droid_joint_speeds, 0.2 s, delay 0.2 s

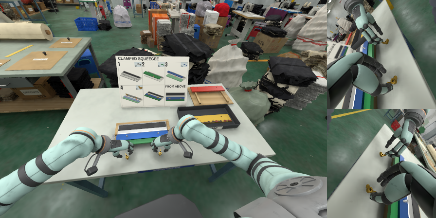R joints 21 40 -28 130 80 -92 16, 354 -112 41, -1 0 -100, 40 92 0, 26, tips 12 20 105, 17 59 105, 3 58 106. L joints 44 42 -50 117 84 -76 10, 384 42 42, 0 0 -100, -18 98 0, 25, tips 13 -20 104, 18 -58 105, 3 -59 105. Torso joints 239. Base. Camera 141 -28 563, 63 -25 -73, -32 -95 4

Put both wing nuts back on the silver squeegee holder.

[-0.01, 0.00, 0.00, -0.01, -0.01, 0.01, -0.02, 0.67, 0.000, 0.000, 0.000, 0.000, 0.000, 0.000, 0.000, 0.000, 0.000, -0.01, 0.00, 0.00, -0.01, -0.01, 0.01, -0.01, 0.69, 0.000, 0.000, 0.000, 0.000, 0.000, 0.000, 0.000, 0.000, 0.000, 0.000, 0.000, 0.000, 0.00]
